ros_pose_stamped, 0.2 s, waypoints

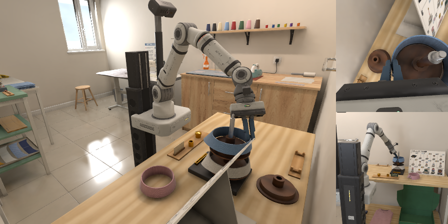R 663 -274 178, 35 -47 -81, -89 -43 -13, 5. Base. Camera 774 -897 500, -56 74 -36, 80 59 -3
pose: {position: {x: 0.6625, y: -0.2742, z: 0.1779}, orientation: {x: 0.796, y: -0.522, z: 0.288, w: 0.107}}
gripper: {position: 0.0052}
base: {forward: 0.0000, left: 0.0000, turn_left: 0.000}

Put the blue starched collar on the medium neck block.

pose: {position: {x: 0.6625, y: -0.2742, z: 0.1679}, orientation: {x: 0.794, y: -0.527, z: 0.284, w: 0.103}}
gripper: {position: 0.0004}
base: {forward: 0.0006, left: 0.0000, turn_left: 0.000}
